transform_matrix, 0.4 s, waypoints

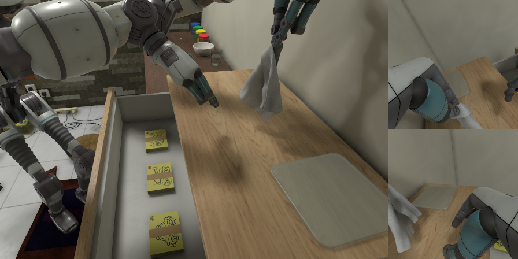R 861 159 1069, 40 47 -79, 76 -65 0, 24, tips 21 27 153, 22 89 155, 8 54 93. L 977 273 1205, -13 -15 -98, -75 66 -1, 0, tips 20 -48 153, 25 -65 155, 9 -56 78. Camera 1126 -306 1377, -44 65 -62, 83 56 1
right matrix: 0.512 0.761 0.397 0.861 0.602 -0.648 0.466 0.159 0.613 0.000 -0.790 1.069; gripper: 0.024; thumb: 0.021 0.027 0.153; index: 0.022 0.089 0.155; middle: 0.008 0.054 0.093
left matrix: -0.648 -0.751 -0.127 0.977 -0.735 0.660 -0.155 0.273 0.200 -0.007 -0.980 1.205; gripper: 0.000; thumb: 0.020 -0.048 0.153; index: 0.025 -0.065 0.155; middle: 0.009 -0.056 0.078

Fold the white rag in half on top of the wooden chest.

right index: 0.022 0.088 0.155; middle: 0.008 0.054 0.092
left matrix: -0.647 -0.751 -0.128 0.977 -0.735 0.660 -0.155 0.273 0.201 -0.007 -0.980 1.205; thumb: 0.027 -0.087 0.136; index: 0.033 -0.027 0.135
